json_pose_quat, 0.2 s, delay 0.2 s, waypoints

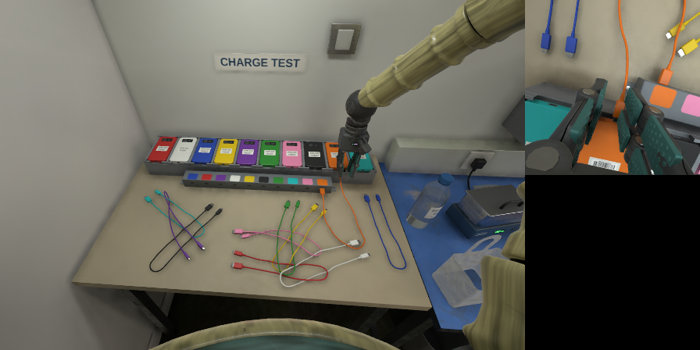R 699 -428 891, -10 2 -99, 27 96 -1, 25. Base. Camera 131 -30 1496, 70 -13 -71, -19 -98 -1
{"arm": {"position": [0.699, -0.428, 0.891], "rotation": [0.053, -0.136, -0.989, -0.003], "gripper": 0.025}, "base": [0.000, 0.000, 0.000]}

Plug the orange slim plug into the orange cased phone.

{"arm": {"position": [0.698, -0.424, 0.894], "rotation": [0.054, -0.135, -0.989, 0.002]}}
